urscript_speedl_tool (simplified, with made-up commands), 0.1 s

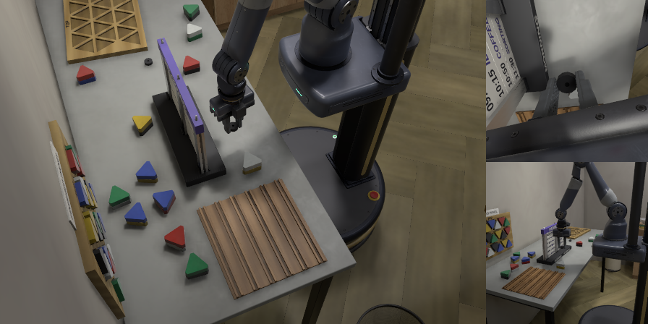R -36 1046 858, 0 100 0, 84 0 54, 26. Base. Camera 1167, -1 82 57, 100 1 0

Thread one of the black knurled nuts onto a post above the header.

speedl(in_tool([-0.049, -0.039, -0.232, 0.01, 0.01, -0.72]), a=5)
rq_move(255)
set_base([0.000, 0.000, 0.00])
